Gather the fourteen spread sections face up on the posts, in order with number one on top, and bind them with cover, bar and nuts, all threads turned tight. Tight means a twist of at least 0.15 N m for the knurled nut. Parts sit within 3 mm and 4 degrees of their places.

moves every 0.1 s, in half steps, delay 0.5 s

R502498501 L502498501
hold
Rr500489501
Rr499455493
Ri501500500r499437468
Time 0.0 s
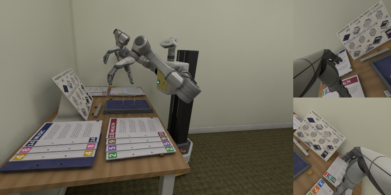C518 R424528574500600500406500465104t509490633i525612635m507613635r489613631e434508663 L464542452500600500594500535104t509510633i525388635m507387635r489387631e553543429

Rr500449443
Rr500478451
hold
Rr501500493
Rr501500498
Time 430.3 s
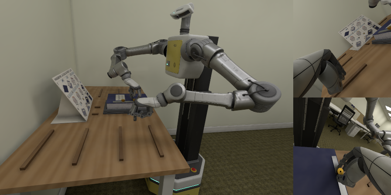C518 R480580492500600501585500448019t515531633i527566635m506566634r489546560e440508582 L489577407462593502592538495000t522453587i519448634m506453580r489457572e618537393

R502498501500492500500t500499500i499503500r500499506
R502500504500454500500r500499505
R502500504499412502500t500500501r500499504
R503498500500394500500
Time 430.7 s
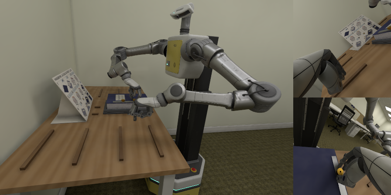C518 R480580492500600500585500448023t515530633i527569635m506569634r489546560e440508582 L489577407462593502592538495000t522453587i519448634m506453580r489457572e618537393

R503498500502390501500
R503498502502388501500
R503498502502390501500
R503498502500390503500
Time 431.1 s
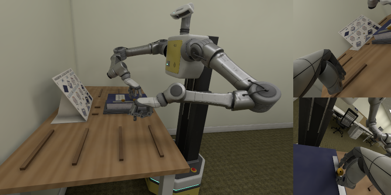C518 R480580492500600500592500461033t515526633i526575635m506574635r489544569e440509579 L489576407462593502592538495000t522453587i519448634m506453580r489457572e618537393

R502498504500388503500
R502496504502388504500
R502498501502390504500
R500498503502390501500
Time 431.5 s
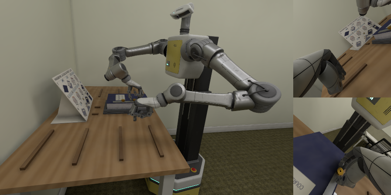C518 R480580492501600499591500540033t514526634i526575635m506575635r489544571e442508558 L488577407462593502592538495000t522453587i519448634m506453580r489457572e618537393

R502498504502388501500
R502498504500388503500
R500498503500388503500
R500496503500388503500
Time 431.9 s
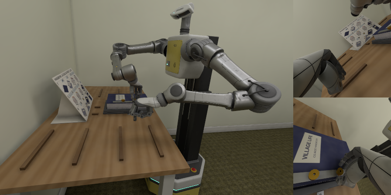C518 R481580492500600499532501595033t514526634i526575635m506575635r489544571e447501539 L488577407462593502592538495000t522453587i519448634m506453580r489457572e618537393

R500496503500390500500
R500498503500390500500
R500498503499390502500
R500496503499392502500e499434517
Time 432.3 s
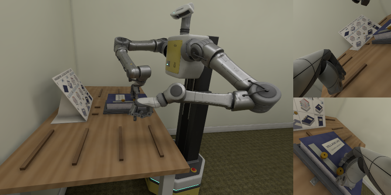C518 R480580493501600499451501587033t514526634i526575635m506575635r489544571e451491530 L488577407462593502592538495000t522453587i519448634m506453580r489457572e618537393

R502496501500400500500
R502496501500438500500
R500498503498478499500
hold
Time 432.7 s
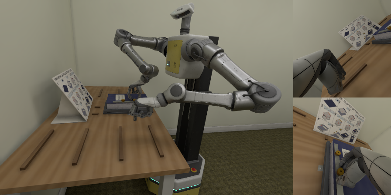C518 R480580493501600500405501531033t514526634i526575635m506575635r489544571e452479528 L489577407462593502592538495000t522453587i519448634m506453580r489457572e618537393

hold
hold
R502498504
Rt500503500m500499500
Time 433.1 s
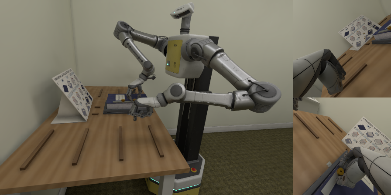C518 R480580493500600501411500455033t514526634i526575635m506575635r489544571e452467532 L489576407462593502592538495000t522453587i519448634m506453580r489457572e618537393

Rt501506500i500496500m500495500
Rt501506500i500493500
R502498501t501505500i500491500m500496500
Rt501505500i500496500m500496500
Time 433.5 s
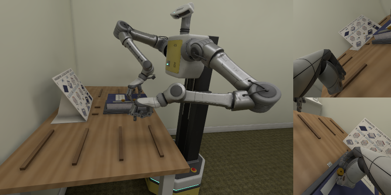C518 R480580493501600500411501454033t514526634i526575635m506575635r489544571e452467533 L488577407462593502592538495000t522453587i519448634m506453580r489457572e618537393

Rt500500499i500496500m500496500
Rt501507498i499498499m500498499
Rt502521493i498491497m500493496r500500497
Rt504532488i498487495m500488494
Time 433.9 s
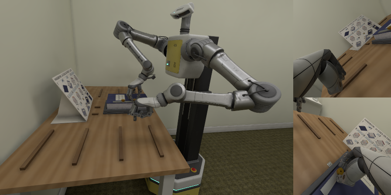C518 R480580493501600500411501454023t515531635i526570635m506570635r489544571e452467533 L488577407462593502592538495000t522453587i519448634m506453580r489457572e618537393

Rt504533487i498485495m500487494r500500497
R499498502499508502500t504534485i498484494m499486493r500500497
R499498502499546502500t503532486i498485494m499486494r500500497
R500498503500586500500t503530487i498487495m499488494r500500497
R500498503502606501500t502527489i497489496m500489495r500501497e507556472
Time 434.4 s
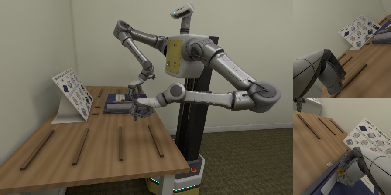C518 R480580493501600500411501454018t516533634i525566635m506567635r489544570e452467533 L488577407462593502592538495000t522453587i519448634m506453580r489457572e618537393

R500498503502612501500t502525490i497490496r500501497
R500498503500612500500t502523491m500491496r500501497
R502498504500610500500t502522492i498490497r500501498
R502498504500610500500t501522492m500491497
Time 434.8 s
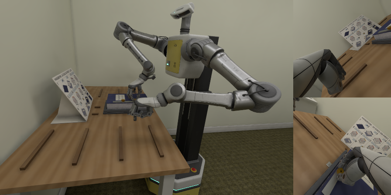C518 R480580493500600499406500467015t516535634i526565635m506567634r489544566e452470531 L489576407462593502592538495000t522453587i519448634m506453580r489457572e618537393

R502498504501610498500t501522492r500501499
R502498504501612498500t501521492
R505498504500612500500t501521492i498491496
R505498504500610500500t501520493m499491496
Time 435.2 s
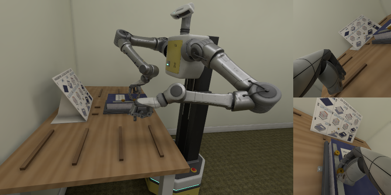C518 R480580492500600499411500546015t516535634i526566635m507567634r489545562e452483527 L489577407462593502592538495000t522453587i519448634m506453580r489457572e617537393

R505498504498610499500t501520493
R505498504498610499500t502523492i498490497
R505498504498612499500t502525490i498488496m500490496
R506498502498612499500t502527490m500490496
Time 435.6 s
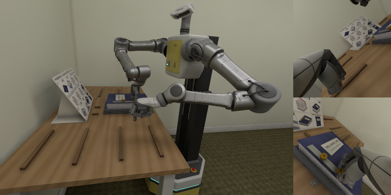C518 R480580492500600500475500597016t516535634i526566635m507567635r489546560e450495531 L488577407462593502592538495000t522453587i519448634m506453580r489457572e618537393

R506498502498610499500t502526490
R504498501498610499500t502526490i497489496m500492496
R504498501497612498500t502525491m500493497
R504498501497612498500t502524491i497490496e492504608
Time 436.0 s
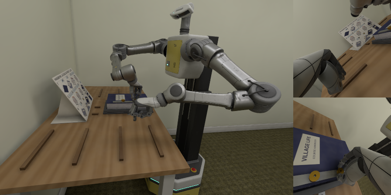C518 R480580492499600500545500589016t516535634i526566634m506566634r489546560e446504544 L488577407462593502592538495000t522453587i519448634m506453580r489457572e618537393

R504498501497604498500t501519494i498492498m500495498
R504496501497564498500t500506498i499498499m500498499
R503496500497524498500t500500499i500501500m500500499
R504498498t500499500m500501500
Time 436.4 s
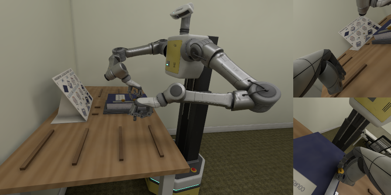C518 R480580492498600501599502516015t516535634i527565634m506565634r489546560e441510564 L488577407462593502592538495000t522453587i519448634m506453580r489457572e618537393

Ri500501500
Rt500501500i500501500
Rt500500499i500503500m500503500
Rt499496499i500507500m500507500r500499503
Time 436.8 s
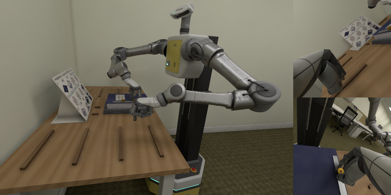C518 R480580493499600501586501450016t516534634i526565635m506566634r489546560e440509582 L489576407462593502592538495000t522453587i519448634m506453580r489457572e618537393

Rt499495500i500507501m501507501r500498506
Rr500497507
R500498503500492500500t500499500r500499506
R502500504500454500500i499501500m500501501r500500505
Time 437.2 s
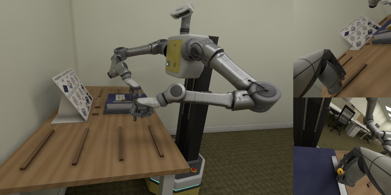C518 R480580492500600500585500448021t515530634i526567635m506567634r489546560e440509582 L489577407462593502592538495000t522453587i519448634m506453580r489457572e618537393

R503500502500412500500t500501500r500500503
R503498500500394500500
R503498500502390501500r500500501
R503498502502388501500
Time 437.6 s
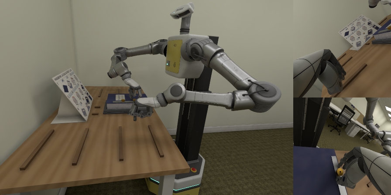C518 R480580492500600500585500448032t514526634i526574635m507574635r489544566e440509582 L489577407462593502592538495000t522453587i519448634m506453580r489457572e618537393

R502496504500388503500
R502498504500388503500
R503498502502390501500
R502498501503390502500
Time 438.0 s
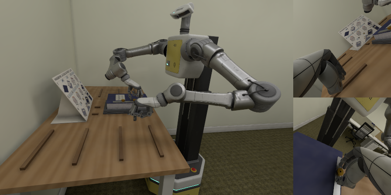C518 R480580492500600499600500500033t515526634i525575635m507575636r489543571e441511569 L488577407462593502592538495000t522453587i519448634m506453580r489457572e618537393

R500498503502388504500
R500498503500390503500
R500496503500388503500
R500496503500388503500
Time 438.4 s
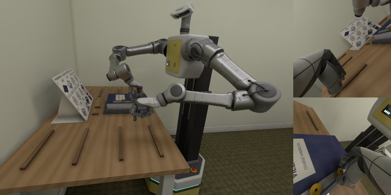C518 R480580492500600499575501567033t515526634i525575635m507575636r489544571e444506548 L488577407462593502592538495000t522453587i519448634m506453580r489457572e618537393

R500498503500390503500
R500498503502390501500
R500496503500390500500
R500496503500390500500
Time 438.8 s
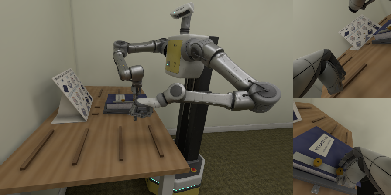C518 R481581493501600499491501600033t515526634i525575635m507575636r489544571e449497534 L489577407462593502592538495000t522453587i519448634m506453580r489457572e618537393

R500498503499390502500
R500498503499392502500
R503496502500398500500
R502496504500436500500
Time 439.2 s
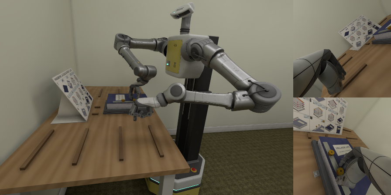C518 R480581493500600500426501568033t515526634i525575635m507575636r489544571e452486528 L489577407462593502592538495000t522453587i519448634m506453580r489457572e618537393

hold
hold
hold
hold
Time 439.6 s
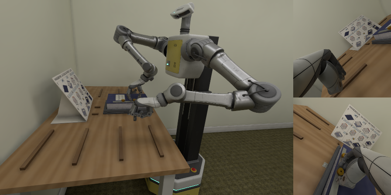C518 R480581493500600500400500490033t515526634i525575635m507575636r489544571e452473530 L488577407462593502592538495000t522453587i519448634m506453580r489457572e618537393

hold
R502500501
Rt500501500i500498500m500498500
R500500500t501504500i500495500m500494500
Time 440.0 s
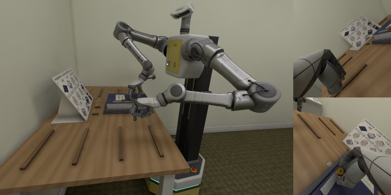C518 R480580493500600501412500453033t515526634i525575635m507575636r489544571e451468533 L488577407462593502592538495000t522453587i519448634m506453580r489457572e618537393

Rt501508500i500495500
Rt501504500i500495500m500494500
Rt500499500i500495500m500495500
Rt500500499i500499500m500499500
Rt501512497i499496498m500495497r500500499
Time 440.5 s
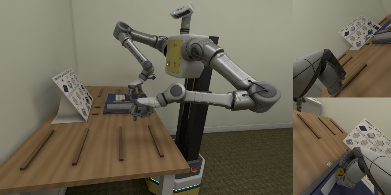C518 R480580493500600500411500454032t515527634i525575635m507574636r489544571e451468533 L488577407462593502592538495000t522453587i519448634m506453580r489457572e618537393

Rt503526492i499490496m499489494r500500497
R503498502500506500500t502524493i499491497
R502498501500546500500t502526491i499490497m499489495r500500497e508524481
R500498500498588499500t502527489i498489496m500488494r500500497
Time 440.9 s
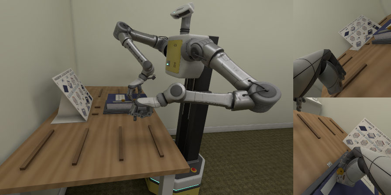C518 R480581493500600500411500454021t515530634i525568635m507567636r489544571e451468533 L489576407462593502592538495000t522453587i519448634m506453580r489457572e618537393

R502498501500606500500t503530488i498488496m500486494r500500497
R502500504502610501500t503532487i498487495m500485493r500500497
R502500504502612501500t503534485i497484494m499481491r500501497
R502500504500612500500t503533486i497485495m499482492r500501497
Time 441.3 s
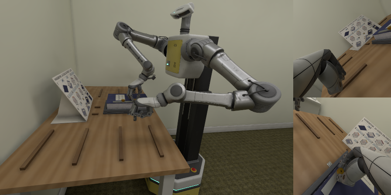C518 R480581493500600500408500460016t516533634i526566634m506566635r489544569e451469533 L489576407462593502592538495000t522453587i519448634m506453580r489457572e618537393

R503500502500610500500t503530488i497487496m499483493r500501497
R505500504500610500500t502527489m500484493
R505500504500610500500t502525491i498489496m500487495r500501498
R505500504500610500500t501521493i499490496m500488495
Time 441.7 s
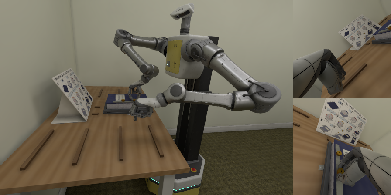C518 R480581492500600500407500537015t516535633i526565634m507567635r489544565e452480528 L489577407462593502592538495000t522453587i519448634m506453580r489457572e618537393

R506500502498610499500t501519494i499491497m499489496r500501499
R506500502498610499500t501518494i499492497m499488495
R504500501498610499500t500517495m499489496
R504500501498610499500t500517495i498493498
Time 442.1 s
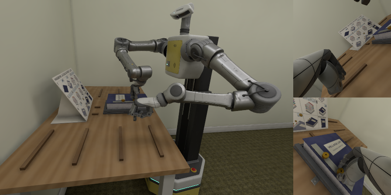C518 R480581492500600500465500594016t516535634i525565635m507567635r489545561e451493530 L488577407462593502592538495000t522453587i519448634m506453580r489457572e618537393

R506500499498610499500t501518494i498492497m499489495
R504500498498612499500t501519493
R503500500497610500500t501519494
R503500500496610499500t501521493
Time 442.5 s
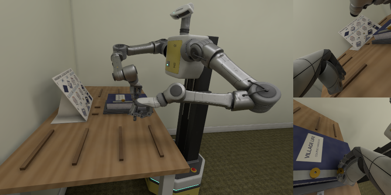C518 R480581492499600501546500589016t516534634i526565635m507567636r489546560e447504540 L488577407462593502592538495000t522453587i519448634m506453580r489457572e618537393

R503500500496610499500t502525491i498490497m500488495
R503500500497602498500t501520493i498492497m500491496
R503498500497564498500t500507498i499497499m500497499
R503498500498522499500t500499500i500501500m500501500
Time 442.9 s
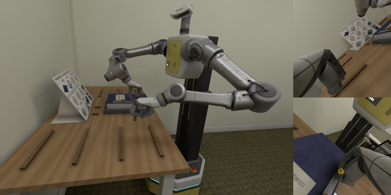C518 R480581492499600501597501526016t516534634i526565635m506566635r489546560e442511558 L488576407462593502592538495000t522453587i519448634m506453580r489457572e618537393

Rm500501500
Ri500502500m500502500
Rt500501500m500502500
Rt500499499i500503500m500504500
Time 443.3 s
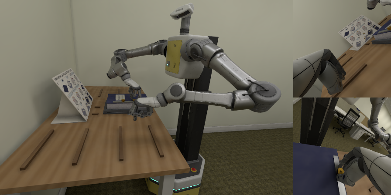C518 R480581492500600501587501451016t516533634i526565634m507565635r489546560e441512580 L489576407462593502592538495000t522453587i519448634m506453580r489457572e618537393

Rt499496499i500506500m500508500r500499503
Rt499495500i500506501r500498506
Rt499497500i500505500r500498508
R500500503500492500500t500500501i500503500r500499506
R500500503500454500500t500501500r500499505
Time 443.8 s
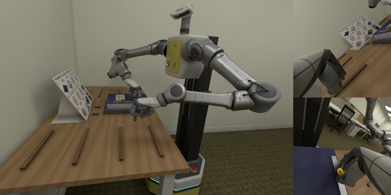C518 R480581492500600500585500448022t515529634i526567635m507567635r489546560e441512583 L488577407462593502592538495000t522453587i519448634m506453580r489457572e618537393

R502500501500412500500
R503498500500394500500i500500501
R503498500500388500500
R503498502502388501500
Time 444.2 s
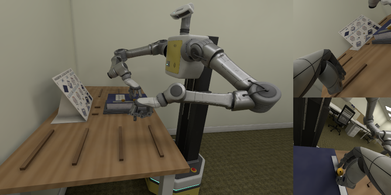C518 R480581492500600500585500448033t514525634i526573635m507575635r489544566e441512583 L489577407462593502592538495000t522453587i519448634m506453580r489457572e618537393

R502496504500388503500
R502496504500390503500
R503498502502390501500
R502498501502390504500
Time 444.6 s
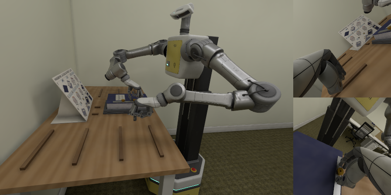C518 R480581492500600499600500500033t515526634i526575635m507575635r489543571e441513569 L488577407462593502593538495000t522453587i519448634m506453580r489457572e618537393

R500498503502388504500
R500496503500388503500
R500496503502390501500
R499498504502390501500
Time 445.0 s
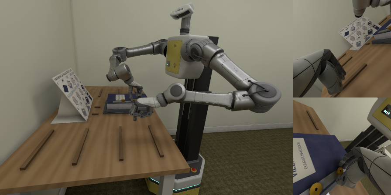C518 R481581492501600499574501567033t515526634i526575636m507575635r489543571e445508548 L488577407462593502592538495000t522453587i519448634m506453580r489457572e618537393

R499498504500390503500e515436468
R500496503500390503500
R502496501499390502500
R500498503500390500500
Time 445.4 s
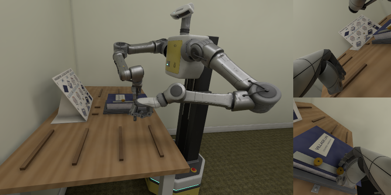C518 R481581492501600499501501600033t515526634i526575636m507575635r489543571e449499534 L489577407462593502592538495000t522453587i519448634m506453580r489457572e618537393

R500498503500390500500
R499496502499392502500
R502496501499398502500
R502496504500436500500
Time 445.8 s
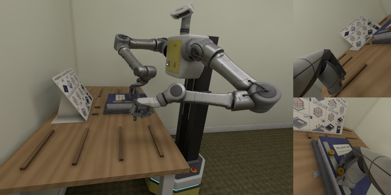C518 R480581493500600500420500560033t515526634i526575636m507575635r489543571e452486528 L488576407462593502592538495000t522453587i519448634m506453580r489457572e618537393

hold
R502498501498498499500
hold
hold
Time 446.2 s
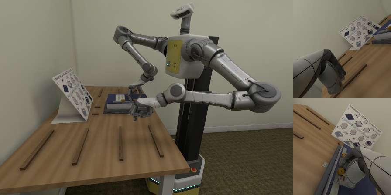C518 R480581492500600500402500480033t515526634i526575636m507575635r489543571e452473530 L488577407462593502592538495000t522453587i519448634m506453580r489457572e618537393

hold
R499498502
Rt500501500i500497499m500499500
Rt501504500i500494499m500496500
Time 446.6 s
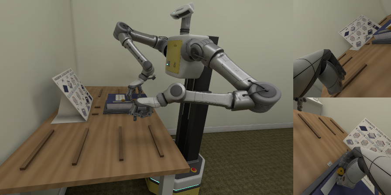C518 R480581493500600501412501453033t515526634i526575636m507575635r489543571e451469533 L488577407462593502592538495000t522453587i519448634m506453580r489457572e618537393

Rt501508500i500495500m500492500
Rt501504500i500496500m500496500
Rt500501500i500496500m500496500
Rt500503499i500499500m500499500
